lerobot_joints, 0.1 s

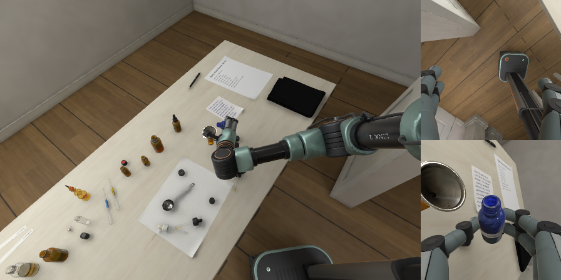R joints -11 30 94 149 99 -54, 315 -606 108, -18 -87 -46, -47 -33 82, 25, tips 0 -21 144, 12 21 146, -12 22 146. L joints -2 147 113 -36 69 -77, 411 362 502, 0 0 -100, 0 -100 0, 126, tips 0 75 145, 12 -74 147, -12 -74 147. Torso joints 910. Camera 410 -144 761, -3 -53 -85, -99 13 -5
{"right_j1.pos": -10.9, "right_j2.pos": 30.2, "right_j3.pos": 94.4, "right_j4.pos": 148.9, "right_j5.pos": 99.1, "right_j6.pos": -54.1, "right_grip.pos": 20, "right_thumb_x.pos": 0.0, "right_thumb_y.pos": -20.9, "right_thumb_z.pos": 144.2, "right_index_x.pos": 11.5, "right_index_y.pos": 20.7, "right_index_z.pos": 145.6, "right_middle_x.pos": -11.5, "right_middle_y.pos": 22.5, "right_middle_z.pos": 145.9, "left_j1.pos": -1.9, "left_j2.pos": 146.6, "left_j3.pos": 112.6, "left_j4.pos": -35.9, "left_j5.pos": 69.4, "left_j6.pos": -77.0, "left_grip.pos": 100, "left_thumb_x.pos": 0.0, "left_thumb_y.pos": 75.2, "left_thumb_z.pos": 145.4, "left_index_x.pos": 11.5, "left_index_y.pos": -74.1, "left_index_z.pos": 146.5, "left_middle_x.pos": -11.5, "left_middle_y.pos": -74.1, "left_middle_z.pos": 146.5, "t1.pos": 909.7}

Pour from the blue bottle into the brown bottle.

{"right_j1.pos": -4.9, "right_j2.pos": 26.2, "right_j3.pos": 87.8, "right_j4.pos": 142.9, "right_j5.pos": 101.4, "right_j6.pos": -64.1, "right_grip.pos": 9, "right_thumb_x.pos": 0.0, "right_thumb_y.pos": -2.8, "right_thumb_z.pos": 137.1, "right_index_x.pos": 11.5, "right_index_y.pos": 6.5, "right_index_z.pos": 140.8, "right_middle_x.pos": -11.5, "right_middle_y.pos": 4.3, "right_middle_z.pos": 139.6, "left_j1.pos": -1.9, "left_j2.pos": 146.5, "left_j3.pos": 112.6, "left_j4.pos": -36.0, "left_j5.pos": 69.4, "left_j6.pos": -76.9, "left_grip.pos": 100, "left_thumb_x.pos": 0.0, "left_thumb_y.pos": 75.2, "left_thumb_z.pos": 145.4, "left_index_x.pos": 11.5, "left_index_y.pos": -74.1, "left_index_z.pos": 146.5, "left_middle_x.pos": -11.5, "left_middle_y.pos": -74.1, "left_middle_z.pos": 146.5, "t1.pos": 909.7}
